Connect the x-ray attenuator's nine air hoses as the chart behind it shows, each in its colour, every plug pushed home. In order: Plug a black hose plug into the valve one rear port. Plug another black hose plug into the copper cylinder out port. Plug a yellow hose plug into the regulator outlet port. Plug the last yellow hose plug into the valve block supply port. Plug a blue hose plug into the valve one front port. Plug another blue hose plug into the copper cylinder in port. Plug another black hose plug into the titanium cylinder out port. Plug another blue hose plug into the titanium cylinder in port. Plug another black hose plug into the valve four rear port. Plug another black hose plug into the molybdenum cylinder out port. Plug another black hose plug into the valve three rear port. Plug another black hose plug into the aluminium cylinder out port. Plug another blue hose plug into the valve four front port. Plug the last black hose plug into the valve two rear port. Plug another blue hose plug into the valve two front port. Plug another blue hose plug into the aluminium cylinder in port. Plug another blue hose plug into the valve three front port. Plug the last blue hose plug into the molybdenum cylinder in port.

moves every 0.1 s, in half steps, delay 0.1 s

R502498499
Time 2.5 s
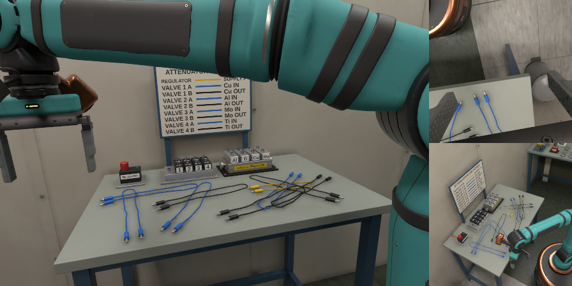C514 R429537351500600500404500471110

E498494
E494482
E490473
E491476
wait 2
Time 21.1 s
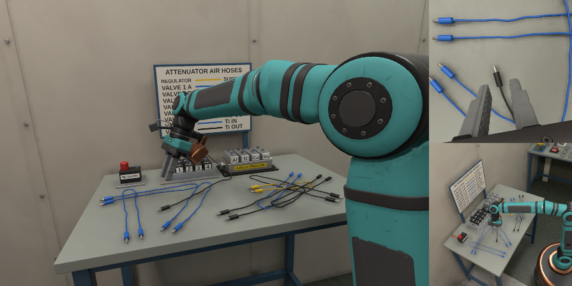C514 R457574432464591477446500584024

R496606481481488528500
R499604487485492521500
R500578493
R501550496496498505494
hold
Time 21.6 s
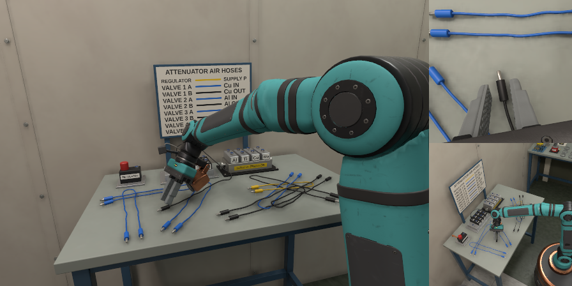C514 R456592429454581465440500580024

R501508498500500500482
hold
hold
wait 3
R503484500
R503464500
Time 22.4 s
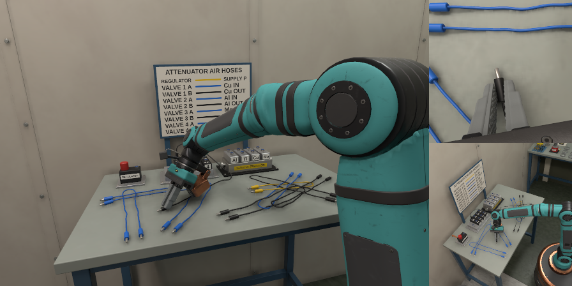C514 R456595429453581465440500580011

R509426504504498498500
R520392513506496495500
R549380534512490487500
R580386560518482479500
R609408584528474466500
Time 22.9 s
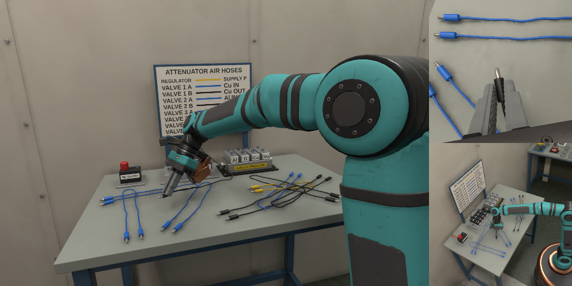C514 R459582431456583466439499579011

R627430601540466457500
R639446608551462451500
R643458611558458448500
R645464613562456450500
R646466615567454452500
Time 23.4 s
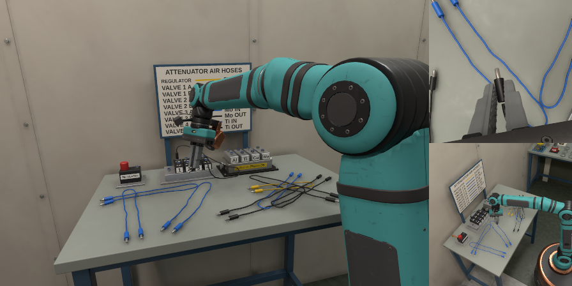C514 R481568449484597483423499564011

R644466617571454455500
R644466618575454461500
R641468623577454466500
R634472628579454470500
R624474637581456475500
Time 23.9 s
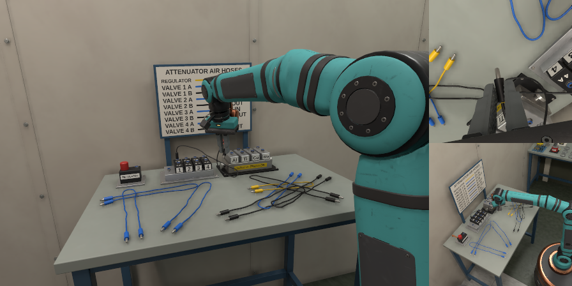C514 R508563472510596527408499538011

R613480645579456479500
R595486654572460484500
R578494661563466488500
R557506659548474495500
R543516652534482496500
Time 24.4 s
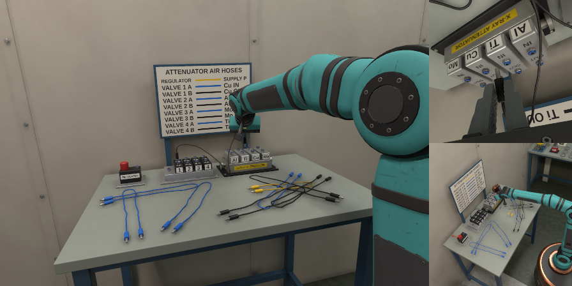C514 R529559500507570571401499511011

R528526630
R517532605
R509534574506498500500
R506528546
R503518522
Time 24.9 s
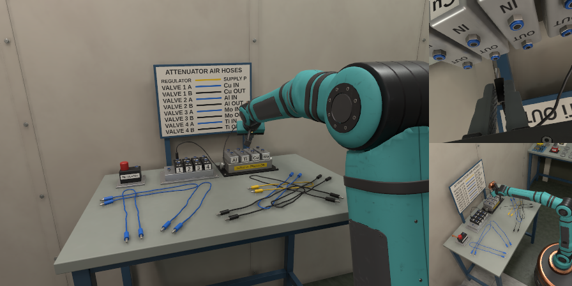C514 R535564524502559580400500503011

hold
hold
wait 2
R500498498
R500500498
R500506498
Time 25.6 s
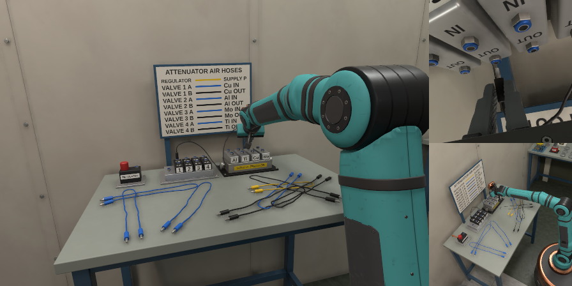C514 R535567527502559581400500503011

R500510496
R500514496
R500518496
R500522498
R500528498
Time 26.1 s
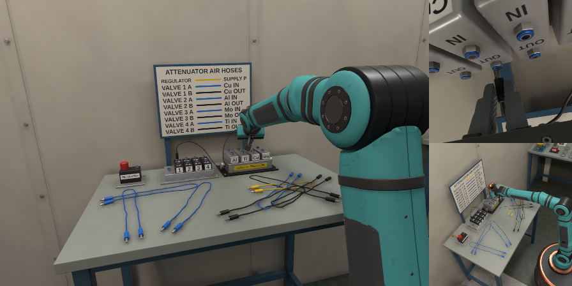C514 R535569527502559581400500503011

R500534498
R500532498
R500530500
R500518500
R500500500
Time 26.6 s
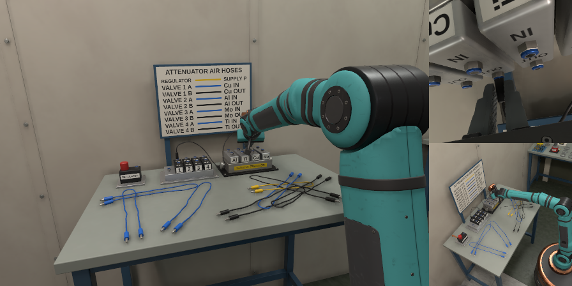C514 R535572527502557582400500503011

R500494500
hold
hold
hold
R500494498502500500513
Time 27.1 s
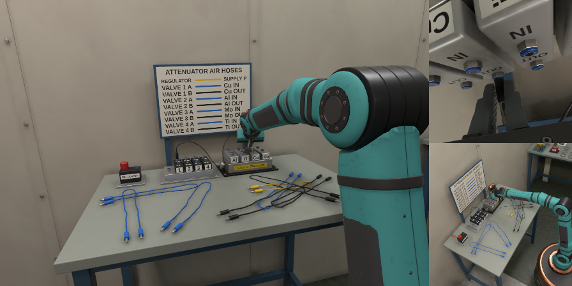C514 R535572527502559581400500503011

hold
R500494498
R500496498500500500500
R500496496
R500488486
R499474470
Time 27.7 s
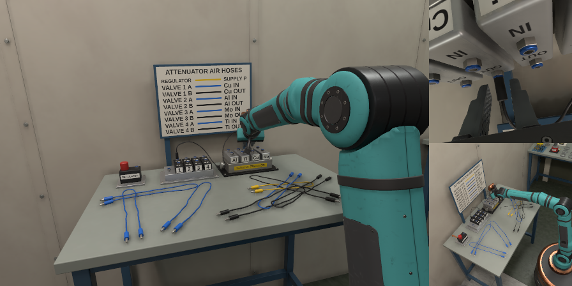C514 R535572527502559581400500503024

R498452438498502500500
R499434408492506500500
R498434384476524503500
R501444374456542506500
R500466380441558512500
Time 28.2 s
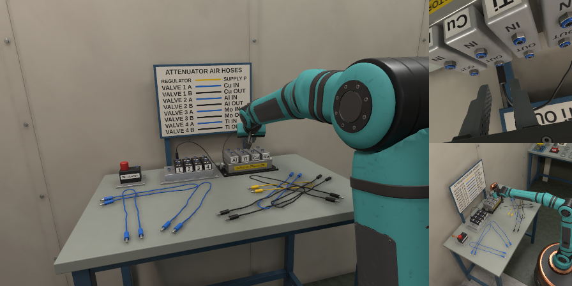C514 R535564516505562579400500506024

R501486389434566518500
R500500398431570524500
R499508404432572531500
R500514408435572537500
R500518408436572542500
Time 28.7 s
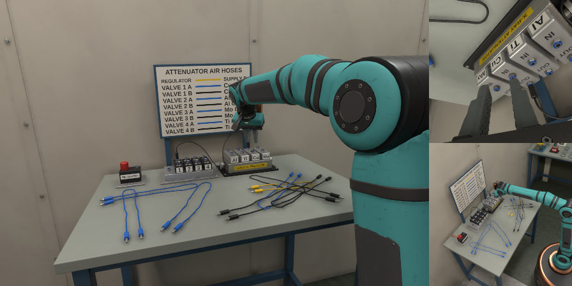C514 R535561495520588543411498546024

R499522410441572548500
R497524413446572554500
R497528414452570557500
R497530414458570562500
R497534413464570565500
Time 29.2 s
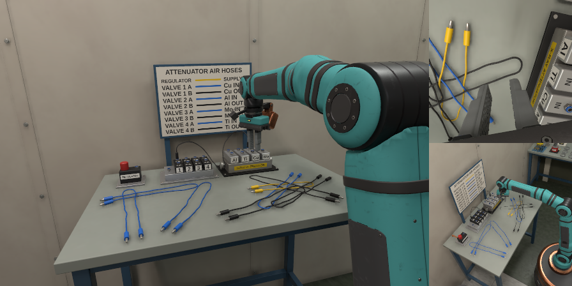C514 R535565478499600502443498582024

R498538414472568567500
R500544412480558559500
R499548415486546546500
R499544430493530529500
R500534447
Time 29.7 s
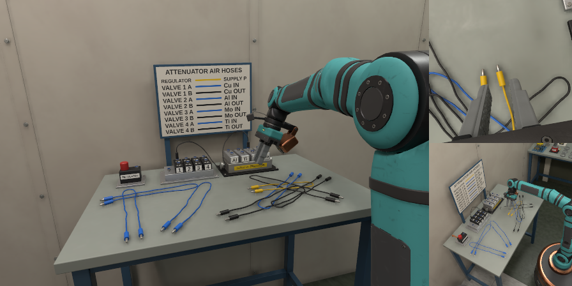C514 R534573462458591493482499598024

R499520467
R500510484500502502500
hold
hold
hold
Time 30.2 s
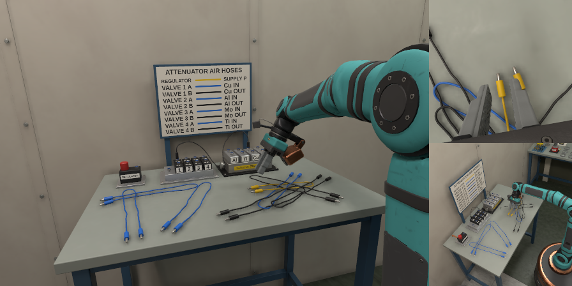C514 R534578455452588494489500599024

R499510494500500502500
R499526490500500504500
R499552488499502510500
R501570488498502514500
R501578490
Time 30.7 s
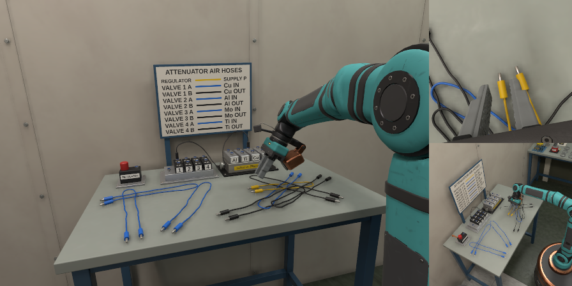C514 R534583454449586494489500599024

R501574492499500508500
R498556496
R498536496
hold
R500506498
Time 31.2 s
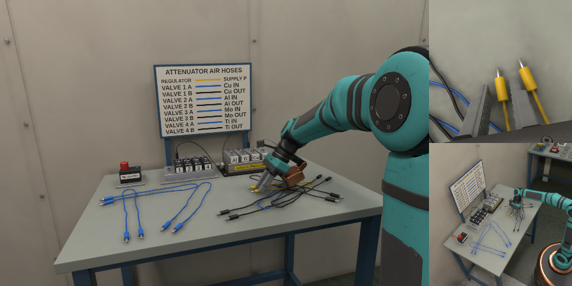C514 R534595453445584494489500599024

hold
R500498498500500500494
hold
hold
hold
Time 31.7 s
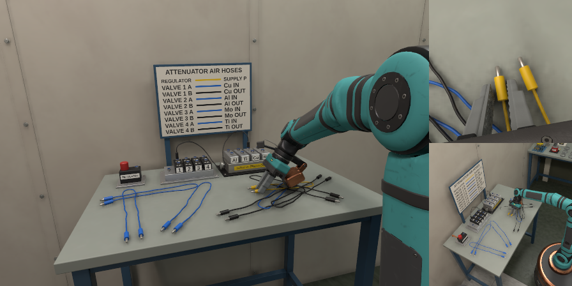C514 R534596453445584494489500599018

R500498498500500500482
hold
hold
hold
hold
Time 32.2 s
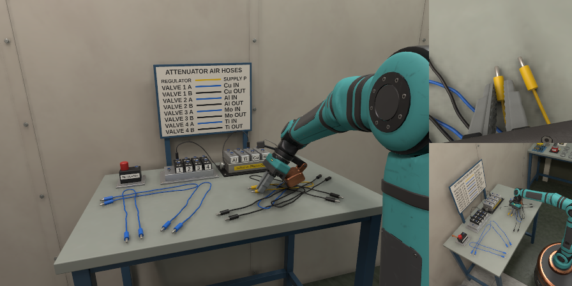C514 R534596453445583494489500599011

hold
hold
R498498498
hold
hold
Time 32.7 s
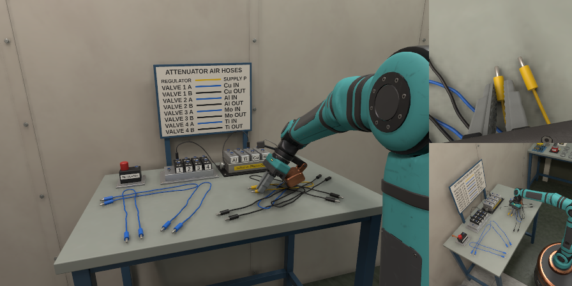C514 R534596453445583494489500599011

hold
R498498498
hold
hold
hold
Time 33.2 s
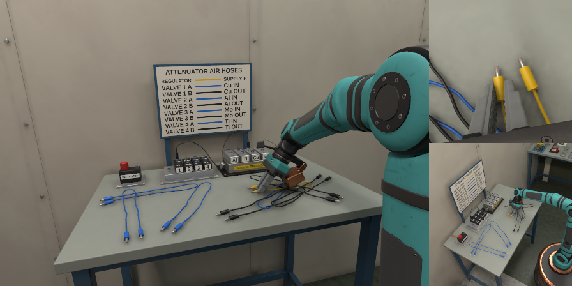C514 R534596453445584494489500599011

hold
hold
hold
hold
hold
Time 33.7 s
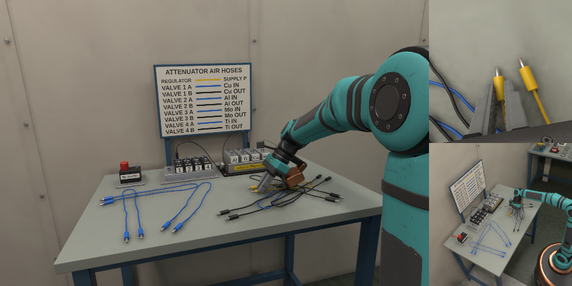C514 R534596453445583494489500599011

hold
hold
R498484498
R498464498
R496428498
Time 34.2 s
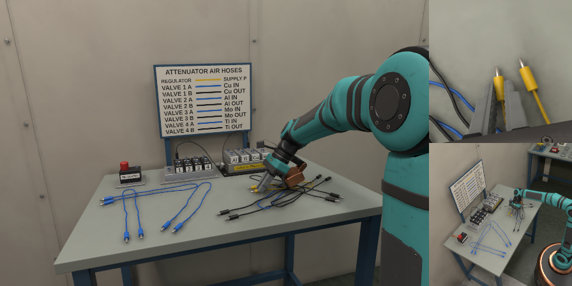C514 R534595453445583494489500599011

R494394497500496498500
R487362495501492494500
R479342492503484490500
R467334488504478484500
R460334486505470480500
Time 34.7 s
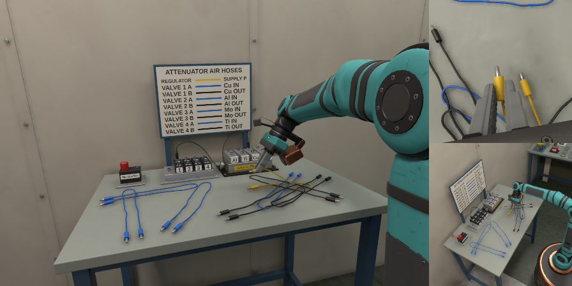C514 R532573453449585492484500599011

R446338483506460477500
R435344478508454473500
R422352475513446468500
R410358472516440465500
R400368469521436465500
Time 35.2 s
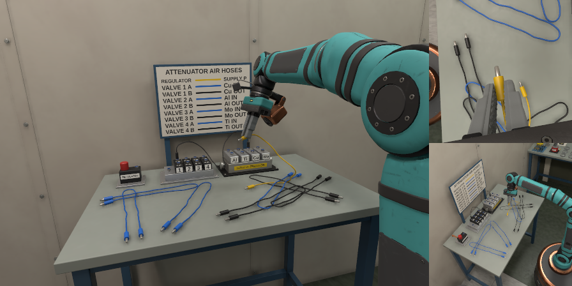C514 R521543450468594486458500591011

R389376470525434465500
R380386469527432468500
R370396469531432469500
R361408471534432472500
R351420473537432475500
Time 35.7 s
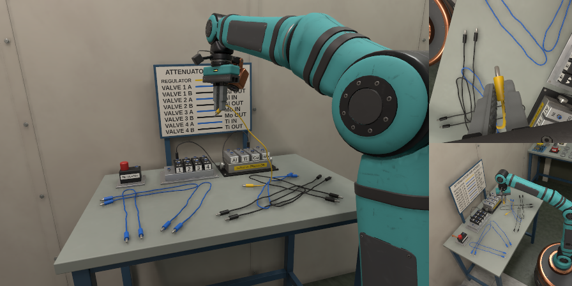C514 R499521444495600495423500564011

R345432477539430478500
R337444482542430483500
R332458486543430487500
R328472490546430491500
R327492500546430495500
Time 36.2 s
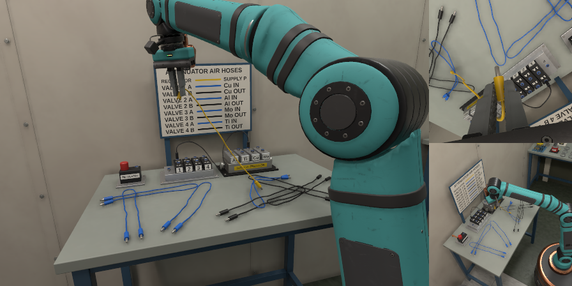C514 R469509441506598521403500523011

R329512508547428499500
R340542526547428506500
R358570540548428510500
R390600558547428514500
R423620571546430517500
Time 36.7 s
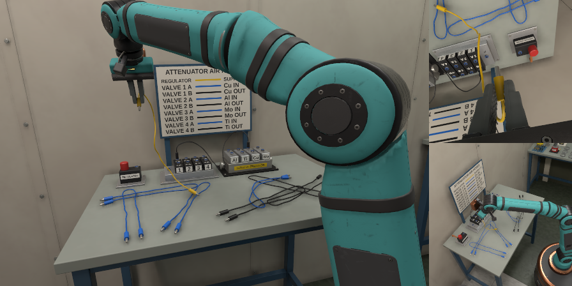C514 R438515445489587549403501477011

R458634581540432520500
R480640589537438521500
R492638595531446522500
R496636601527454521500
R490630609521462518500
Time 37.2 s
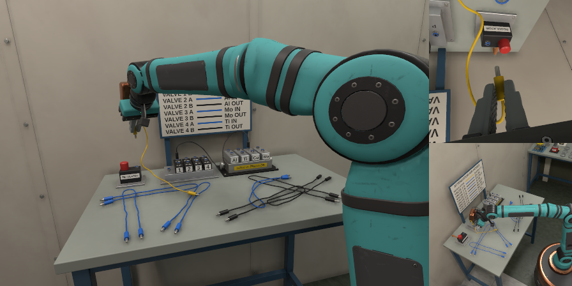C514 R429540461456570557421501439011

R478622614516470516500
R462606615512480511500
R448588606508488508500
R444572586
R450560567
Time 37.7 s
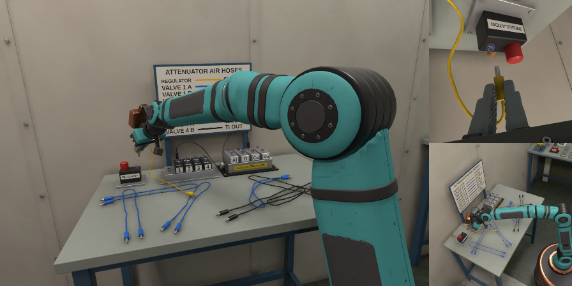C514 R422562482441561554433501426011

R464544543
R477532526
R489518512
hold
hold
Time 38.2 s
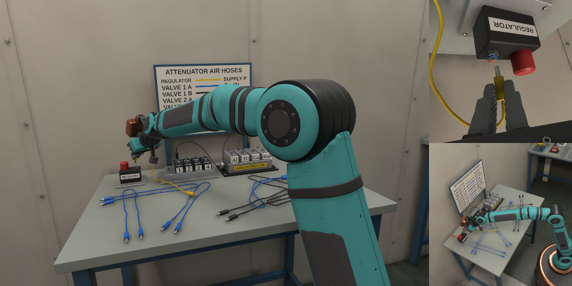C514 R416570489441560554433501426011

hold
hold
R501496499
hold
R503494500
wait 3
R506500500
R506504500
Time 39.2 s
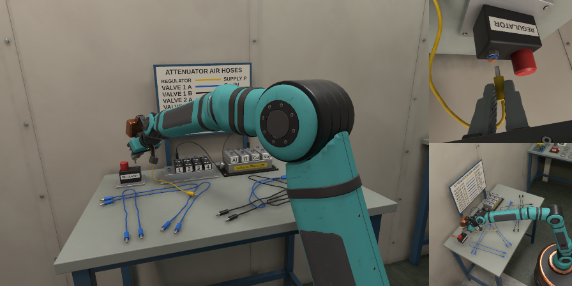C514 R415570490441560554433501426011

R506508500
R504510502
R503512500
R503514500
R503520497
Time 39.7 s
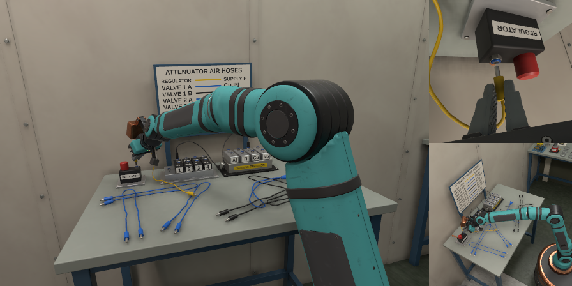C514 R416572490441560554433501426011

R503524497
R503530497
R501534499
R503528500
R503524500
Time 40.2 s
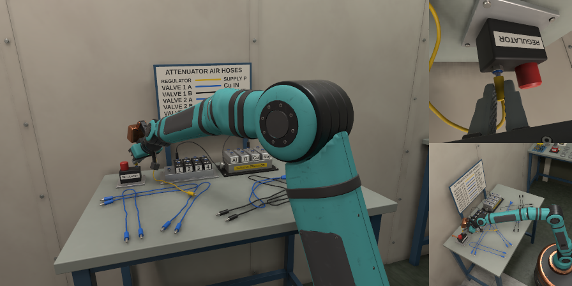C514 R416575490440558555433501426011

R503508500
R501494499
R501490499
hold
hold
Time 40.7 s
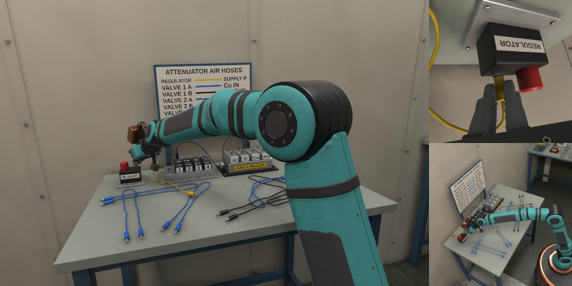C514 R416577490440559554433501426011

hold
R503496497
hold
hold
R503496497500500500500
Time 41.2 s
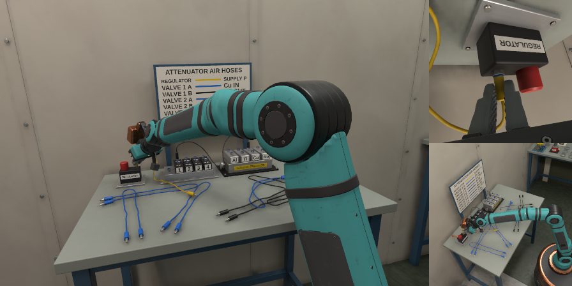C514 R416577490441560554433501426011

R501496499
hold
hold
hold
R501496499501500501513
hold
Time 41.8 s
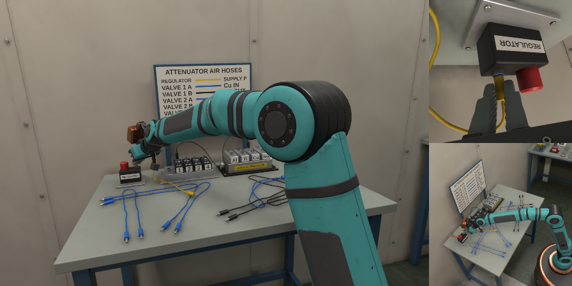C514 R416577490441560554433501426011

hold
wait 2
R510492493
R519482485
R540464467499498499500
R564448445
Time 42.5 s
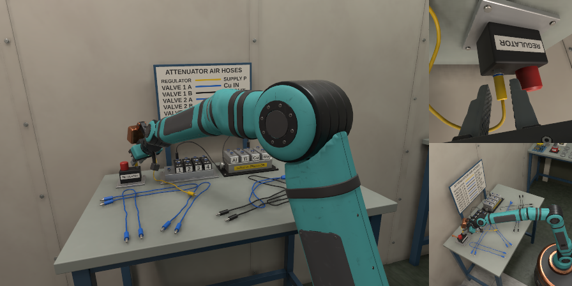C514 R416576489441559554433501426024

R586436425491490490500
R601434412479478473500
R604440412467464457500
R599448419460456442500
R594452425460450433500
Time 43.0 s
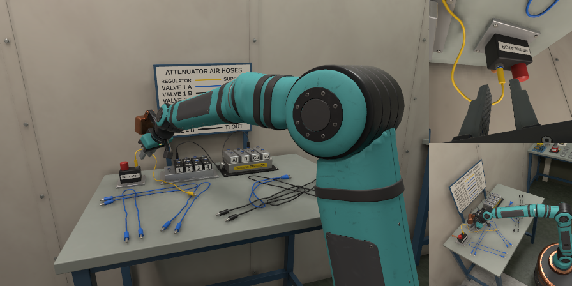C514 R431566477443569544440502420024

R592456428461448425500
R593460432466448423500
R594462432469448420500
R594466432477448417500
R594470432483448415500
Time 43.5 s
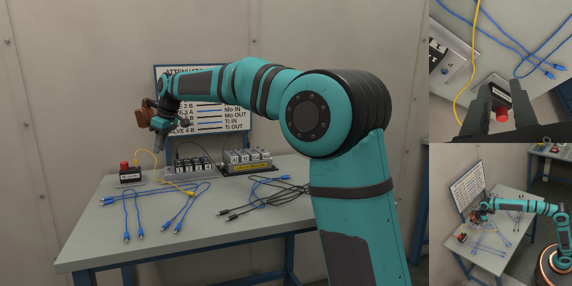C514 R448558463473596510471502404024

R597476431489448414500
R600482428493450416500
R599494430496456428500
R593506433499466444500
R577514444502478462500
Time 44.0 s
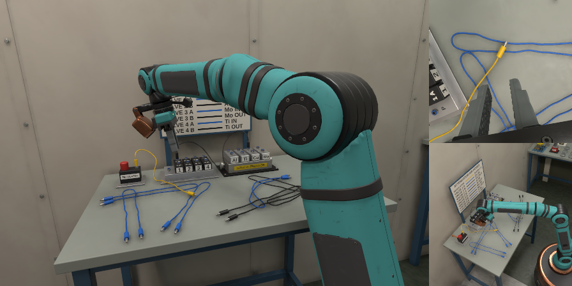C514 R466555450525597502505501400024

R558518460
R536516474
R520510487499498496500
hold
hold
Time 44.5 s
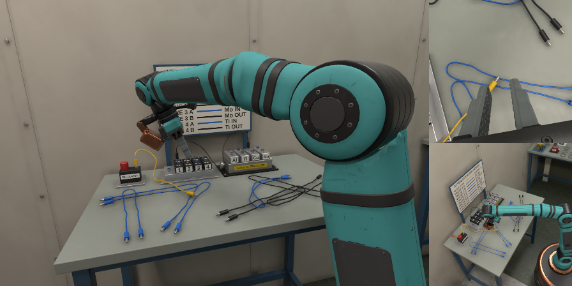C514 R477558442540592506515500401024

hold
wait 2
R498512514500506498500
R494528527501516496500
R490552541501542492500
R489570543500568488500
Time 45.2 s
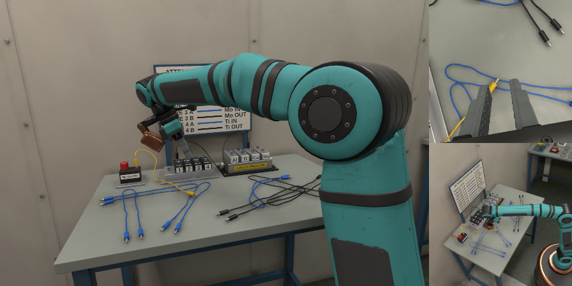C514 R477559443541591505513500401024

R491584537499586486500
R494592528496596484500
R497596519496596484500
R498602509494590485500
R500606504493568488500
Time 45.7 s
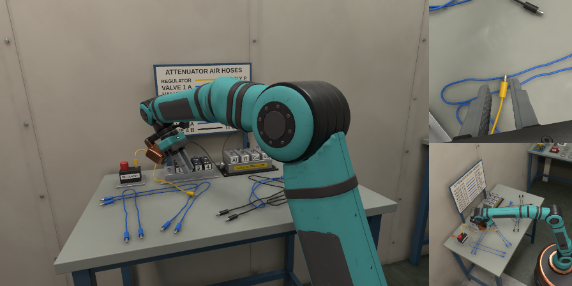C514 R475575450545587481461500408024

R501604502496542493500
R502580499498520497500
R502552499500508500494
hold
R502508499500500500482
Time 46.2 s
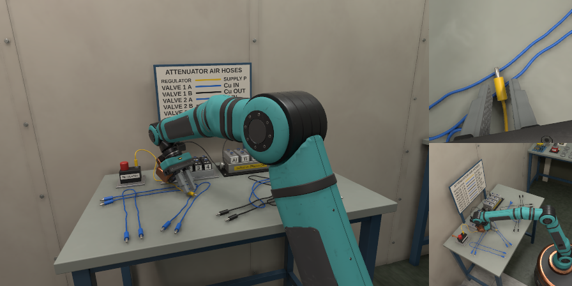C514 R474593451541584465435500424018

hold
hold
hold
hold
hold
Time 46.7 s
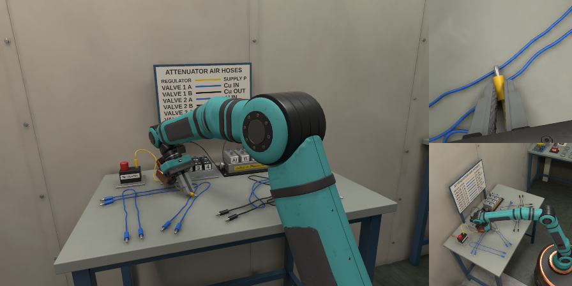C514 R474595451541584465435500424011

R504484499
R503464500501502502500
R500428500506506508500
R494396502513516515500
R479384510528530526500
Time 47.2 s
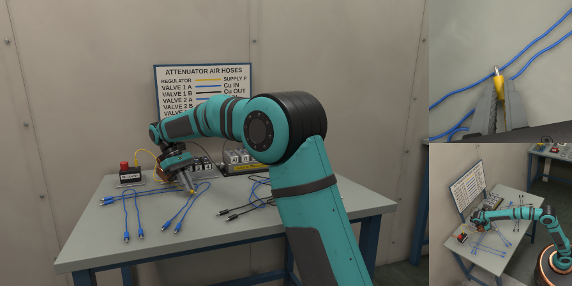C514 R474591451540585465435500424011

R464390517541544536500
R447412526552554542500
R438432533560560544500
R430450537565562541500
R426462540569562536500
